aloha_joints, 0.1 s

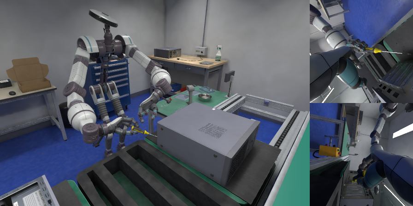R joints 73 35 -37 37 136 -90 -163, 877 -328 935, 65 69 -32, -63 72 29, 14, tips 21 40 153, 34 73 154, 8 75 153. L joints 92 -1 -67 42 -65 48 18, 946 -291 1021, 70 -66 -27, 71 62 34, 24, tips 21 -27 153, 22 -89 155, 9 -54 93. Torso joints 495. Base. Camera 1582 -840 1496, -66 63 -41, 69 72 -1
[1.599, -0.017, -1.169, 0.737, -1.135, 0.841, 0.321, 0.20, 0.021, -0.027, 0.153, 0.022, -0.089, 0.155, 0.009, -0.054, 0.093, 1.279, 0.613, -0.649, 0.653, 2.365, -1.576, -2.848, 0.12, 0.021, 0.040, 0.153, 0.034, 0.073, 0.154, 0.008, 0.075, 0.153, 0.495, 0.000, 0.000, 0.000]

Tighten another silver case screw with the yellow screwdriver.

[1.599, -0.017, -1.169, 0.737, -1.135, 0.841, 0.321, 0.20, 0.021, -0.028, 0.153, 0.022, -0.089, 0.155, 0.009, -0.054, 0.093, 1.283, 0.608, -0.649, 0.647, 2.363, -1.576, -2.848, 0.00, 0.022, 0.058, 0.147, 0.032, 0.063, 0.150, 0.008, 0.067, 0.150, 0.495, 0.000, 0.000, 0.000]
